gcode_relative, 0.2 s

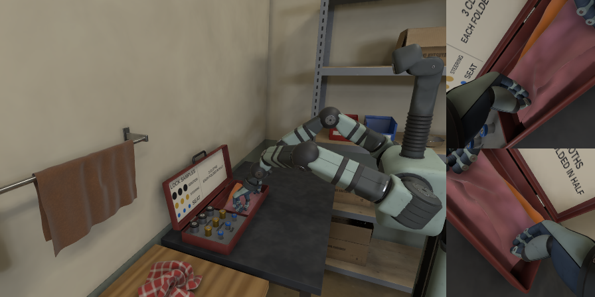R 616 -115 24, -18 -1 -98, 98 7 -18, 3, tips 13 32 104, 18 47 105, 3 47 105, -10 48 102. L 615 58 25, -17 0 -99, -98 -7 17, 3, tips 13 -32 105, 17 -47 105, 3 -47 106, -11 -47 103. Base. Camera 252 991 616, 42 -86 -30, -90 -43 -2

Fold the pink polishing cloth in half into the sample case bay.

T1 G91 G1 X0.2 Y-0.6 Z5.3 A0.0 B0.0 C0.0 S14.1
T1 M100 (thumb) -0.1 -7.8 -0.1
T1 M100 (index) 0.0 7.0 0.0
T1 M100 (middle) 0.0 7.1 0.0
T1 M100 (ring) 0.0 7.5 0.0
T2 G91 G1 X-0.1 Y-0.1 Z2.6 A0.0 B0.0 C0.0 S13.3
T2 M100 (thumb) -0.1 7.0 0.0
T2 M100 (index) 0.0 -7.0 0.0
T2 M100 (middle) 1.1 -7.8 -1.2
T2 M100 (ring) 0.0 -7.1 0.0
